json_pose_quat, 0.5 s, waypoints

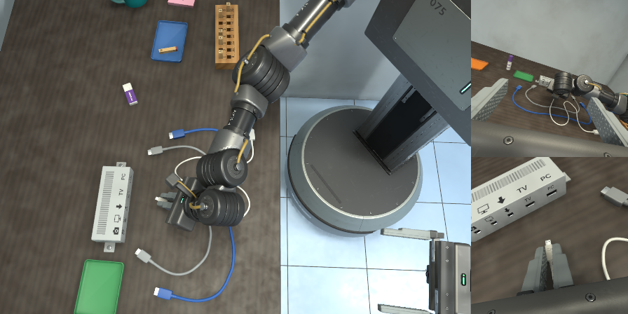R 731 -129 16, 42 -57 -71, -81 -59 0, 10. L 484 248 266, 75 -66 -7, -65 -75 13, 110. Camera 718 137 924, -20 -27 -94, -83 56 1
{"right": {"position": [0.731, -0.129, 0.016], "rotation": [0.172, 0.824, -0.418, 0.341], "gripper": 0.010}, "left": {"position": [0.484, 0.248, 0.266], "rotation": [0.281, 0.701, -0.214, 0.620], "gripper": 0.110}}

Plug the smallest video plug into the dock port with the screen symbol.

{"right": {"position": [0.778, -0.116, 0.034], "rotation": [0.138, 0.862, -0.330, 0.360], "gripper": 0.000}, "left": {"position": [0.484, 0.247, 0.265]}}
